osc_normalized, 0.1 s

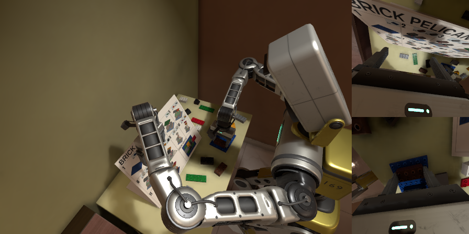R 325 -81 25, 0 0 -100, 99 -11 0, 62. L 503 220 240, 0 0 -100, 0 -100 0, 110. Base. Camera 194 496 851, 38 -56 -73, -87 -49 -8

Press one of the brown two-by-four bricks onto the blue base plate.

[0.000, 0.000, 0.000, 0.000, 0.000, 0.000, 0.05, 0.000, 0.000, 0.000, 0.000, 0.000, 0.000, -1.00, 0.000, 0.000, 0.000]
